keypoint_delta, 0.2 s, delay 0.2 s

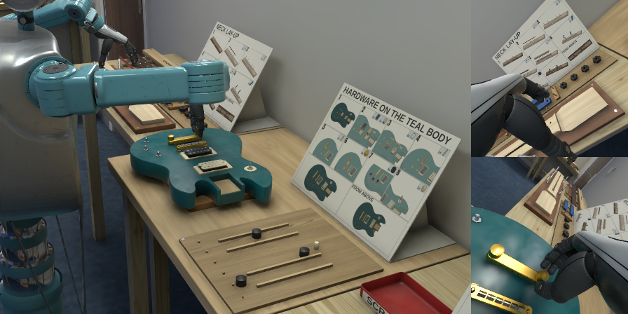R -94 666 1652, 0 100 -1, -25 1 97, 22, tips 15 28 124, 24 65 125, 7 65 125. L -365 564 1928, 0 100 0, -85 0 -53, 96, tips 15 12 123, 21 -106 124, 4 -106 125. Base. Camera 1612, 1 41 91, 100 -1 0

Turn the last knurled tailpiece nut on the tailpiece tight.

R500501500523500521480500479t500500500i500500500m500499500 L500500500
